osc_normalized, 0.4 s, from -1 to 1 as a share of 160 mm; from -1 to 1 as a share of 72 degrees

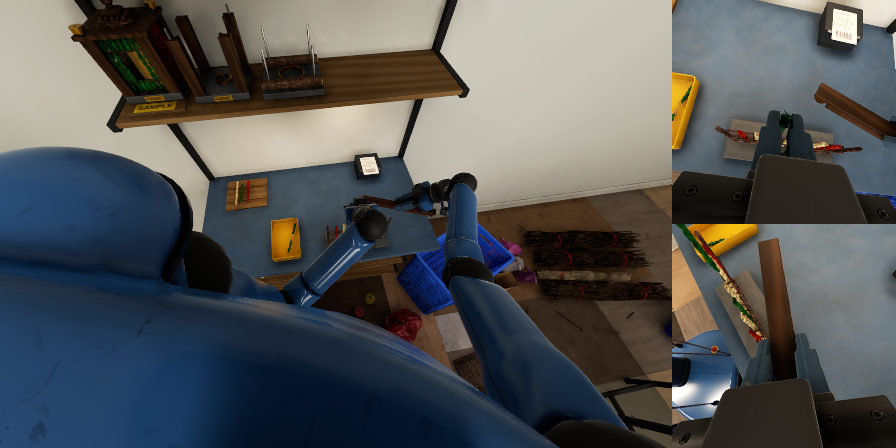R 626 6 220, -13 69 -71, 98 18 0, 24. L 499 139 292, 60 38 -71, 54 -84 0, 10. Base. Camera 91 26 919, 45 20 -87, 41 -91 0

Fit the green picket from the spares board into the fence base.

[0.000, 0.000, 0.000, 0.000, 0.000, 0.000, 0.99, -0.003, -0.001, -0.282, 0.000, 0.000, 0.000, 0.99, 0.000, 0.000, 0.000]
